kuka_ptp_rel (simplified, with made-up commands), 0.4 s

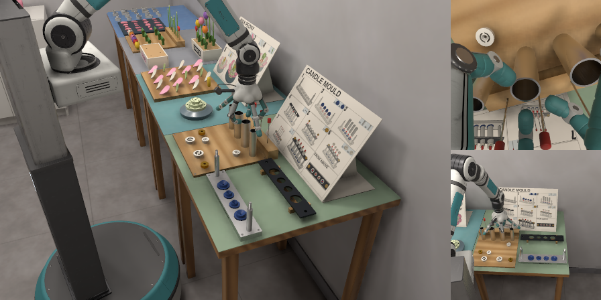R joints 27 44 101 0 34 -32, 537 -247 103, 0 0 -100, 100 8 0, 43, tips 0 -30 132, 113 -37 129, 17 24 133, -17 24 133, -111 -36 131. Torso joints 785. Camera -178 -1219 799, 45 69 -56, 84 -54 0

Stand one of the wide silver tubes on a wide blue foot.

PTP_REL {A1 0.06, A2 1.90, A3 -0.56, A4 -0.01, A5 -1.34, A6 -0.04}
GRIP(32.3)
SET_thumb({thumb_x 0.0, thumb_y 6.0, thumb_z 0.0})
SET_middle({middle_x -2.5, middle_y -3.7, middle_z 0.1})
SET_ring({ring_x 3.1, ring_y -4.0, ring_z 0.1})
